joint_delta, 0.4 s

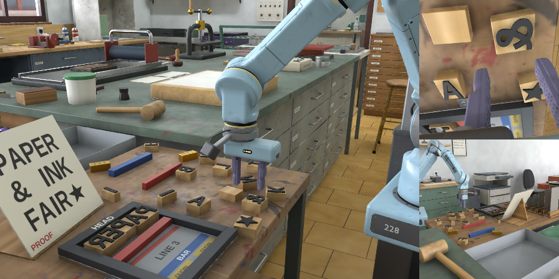R joints 12 34 -38 112 16 51 89, 416 -296 66, -1 0 -100, -19 98 0, 41. Torso joints 489. Base. Camera 1044 132 388, -74 -60 -30, -63 78 0

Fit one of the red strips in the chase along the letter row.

R551502589443407515266481 B500500500
